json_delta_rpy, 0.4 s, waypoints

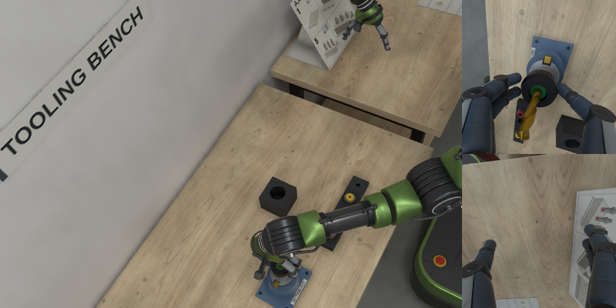R 659 -181 141, 0 0 -100, 100 0 0, 126, tips 0 -75 146, 12 74 147, -12 74 147. L 519 661 151, -17 -2 -98, 98 10 -17, 52, tips 0 35 145, 12 -34 147, -12 -34 147. Base. Camera 232 1002 1373, 40 -39 -83, -83 -53 -15

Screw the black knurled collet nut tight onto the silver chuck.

{"right": {"position": {"x": 0.2, "y": 0.1, "z": -0.1}}, "left": {"position": {"x": 1.4, "y": 0.0, "z": -0.4}, "rotation": {"roll": 0.2, "pitch": -1.1, "yaw": 28.9}, "grip": 0.26, "thumb": {"thumb_x": 0.0, "thumb_y": -12.7, "thumb_z": -2.4}, "index": {"index_x": 0.0, "index_y": 10.4, "index_z": -2.0}, "middle": {"middle_x": 0.0, "middle_y": 11.0, "middle_z": -1.9}}}
